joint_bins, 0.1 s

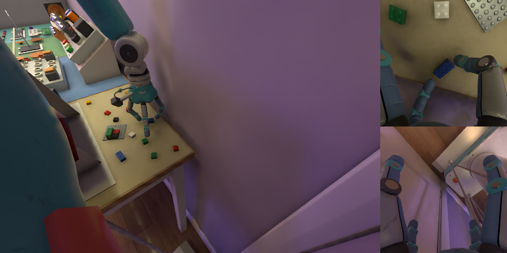R joints 12 39 -86 97 -164 60 172, 122 -221 670, -1 0 -100, 0 100 0, 126, tips 0 -73 123, 72 0 123, 0 72 123, -72 0 123. L joints 65 73 -123 99 80 -27 11, 307 454 826, -3 -4 -100, -84 54 1, 42, tips 0 28 123, 97 0 108, 0 -28 123, -96 0 108. Torso joints 591. Base. Head 47 45. Camera 131 59 1188, 48 52 -71, 73 -68 0

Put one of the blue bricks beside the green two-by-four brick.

128 128 128 128 128 128 128 255 128 128 128 128 128 128 128 128 128 128 128 128 126 127 128 127 127 129 129 76 128 125 128 128 128 128 128 131 128 128 128 128 128 128 128 128 128 128
